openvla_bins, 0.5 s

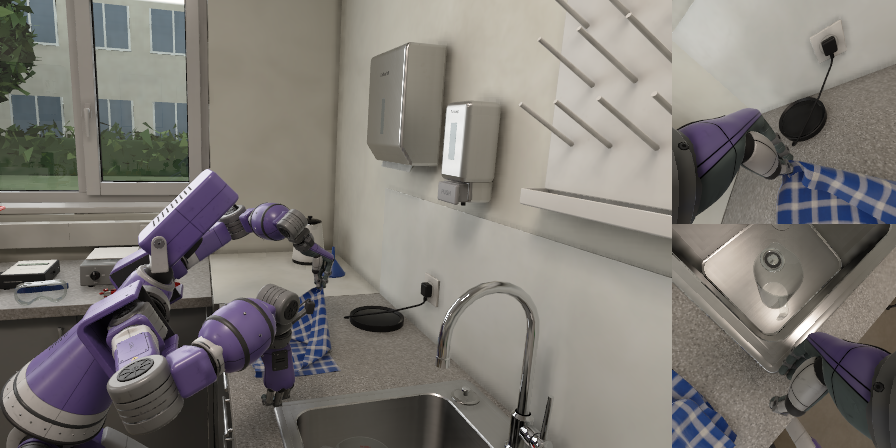R -139 355 1040, -34 56 76, 29 83 -48, 36, tips 15 21 125, 21 72 125, 4 72 125, -12 73 121. L -44 184 1437, -3 98 19, -76 10 -65, 0, tips 14 -38 125, 20 -51 126, 4 -51 125, -12 -47 122. Camera 1524, 4 -98 -19

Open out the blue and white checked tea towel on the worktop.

119 128 153 133 137 132 95 128 128 128 128 128 128 128 128 128 128 128 128 128 128 128 128 128 128 0 128 128 128 128 128 128 128 128 128 128 128 128
